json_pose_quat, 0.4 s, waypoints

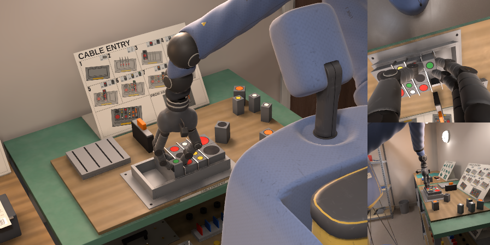R 618 63 981, 7 7 -100, 24 97 8, 21, tips 0 -22 176, 15 24 178, -15 19 177. Camera -682 598 1972, 78 -34 -53, -44 -90 -7
{"arm": {"position": [0.618, 0.063, 0.981], "rotation": [0.030, 0.124, 0.991, 0.038], "gripper": 0.021, "thumb": [0.000, -0.022, 0.176], "index": [0.015, 0.024, 0.178], "middle": [-0.015, 0.019, 0.177]}}

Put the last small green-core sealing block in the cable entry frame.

{"arm": {"position": [0.618, 0.064, 0.980], "gripper": 0.018, "thumb": [0.000, -0.021, 0.176], "index": [0.015, 0.022, 0.178], "middle": [-0.015, 0.018, 0.177]}}
